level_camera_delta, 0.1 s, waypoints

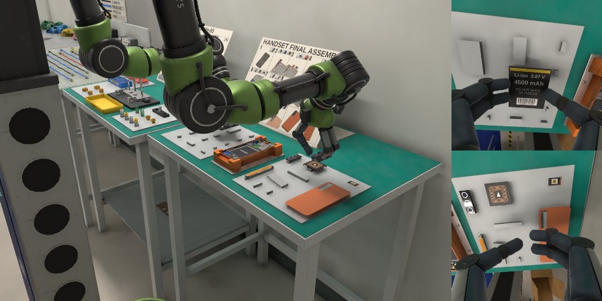R 211 449 904, 0 100 0, 60 0 -80, 10, tips 0 -14 130, 12 12 131, -12 13 131. L -13 482 1217, 1 100 -1, 60 -1 -80, 47, tips 0 32 130, 12 -32 131, -12 -32 131. Base. Camera 527, -1 43 90, 100 2 0

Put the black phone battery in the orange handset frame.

R500500501500499500499t500500500i500499499m500499499 L514499460500500500485t500496499i500504499m500503499 B500500500
